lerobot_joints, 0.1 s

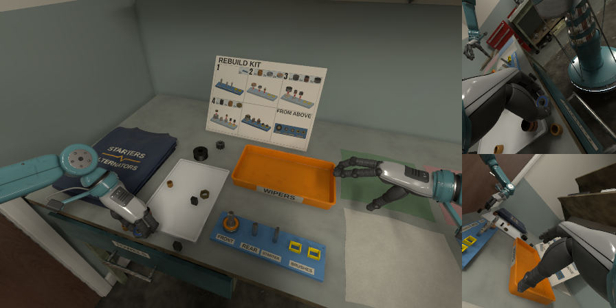R joints 109 34 -143 72 -143 -51 -127, 574 -132 139, 12 56 -82, 18 80 57, 96, tips 15 -12 123, 21 106 124, 4 106 125. L joints 10 73 -18 106 106 -69 -79, 351 351 30, 0 1 -100, -1 100 1, 28, tips 15 -25 124, 21 -67 125, 4 -67 125. Torso joints 283. Base. Head 20 41. Camera 157 29 546, 71 26 -66, 34 -94 0
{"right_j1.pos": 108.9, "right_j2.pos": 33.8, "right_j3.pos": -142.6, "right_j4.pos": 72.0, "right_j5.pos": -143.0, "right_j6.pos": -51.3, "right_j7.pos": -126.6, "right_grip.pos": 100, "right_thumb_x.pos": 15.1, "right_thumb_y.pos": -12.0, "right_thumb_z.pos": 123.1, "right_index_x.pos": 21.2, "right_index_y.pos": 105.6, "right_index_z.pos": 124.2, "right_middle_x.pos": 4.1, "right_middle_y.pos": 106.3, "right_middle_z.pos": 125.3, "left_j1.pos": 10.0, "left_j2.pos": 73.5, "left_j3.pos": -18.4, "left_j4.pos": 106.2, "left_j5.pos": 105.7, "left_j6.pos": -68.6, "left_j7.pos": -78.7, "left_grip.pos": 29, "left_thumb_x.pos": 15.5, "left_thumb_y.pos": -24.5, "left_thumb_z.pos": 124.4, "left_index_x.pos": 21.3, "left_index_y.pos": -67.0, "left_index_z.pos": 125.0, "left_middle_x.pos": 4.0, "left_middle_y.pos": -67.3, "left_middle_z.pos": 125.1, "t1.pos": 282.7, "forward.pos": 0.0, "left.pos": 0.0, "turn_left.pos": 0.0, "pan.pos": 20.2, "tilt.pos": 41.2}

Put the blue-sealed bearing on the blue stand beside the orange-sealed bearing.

{"right_j1.pos": 108.8, "right_j2.pos": 33.8, "right_j3.pos": -142.6, "right_j4.pos": 72.0, "right_j5.pos": -143.0, "right_j6.pos": -51.4, "right_j7.pos": -126.6, "right_grip.pos": 100, "right_thumb_x.pos": 15.0, "right_thumb_y.pos": -12.0, "right_thumb_z.pos": 123.1, "right_index_x.pos": 21.2, "right_index_y.pos": 105.6, "right_index_z.pos": 124.3, "right_middle_x.pos": 4.0, "right_middle_y.pos": 106.3, "right_middle_z.pos": 125.3, "left_j1.pos": 12.6, "left_j2.pos": 74.4, "left_j3.pos": -17.6, "left_j4.pos": 109.1, "left_j5.pos": 106.0, "left_j6.pos": -69.5, "left_j7.pos": -73.1, "left_grip.pos": 13, "left_thumb_x.pos": 16.4, "left_thumb_y.pos": -36.4, "left_thumb_z.pos": 122.1, "left_index_x.pos": 20.9, "left_index_y.pos": -59.6, "left_index_z.pos": 123.0, "left_middle_x.pos": 4.2, "left_middle_y.pos": -61.9, "left_middle_z.pos": 123.3, "t1.pos": 282.8, "forward.pos": 0.0, "left.pos": -0.2, "turn_left.pos": 0.0, "pan.pos": 20.2, "tilt.pos": 41.2}
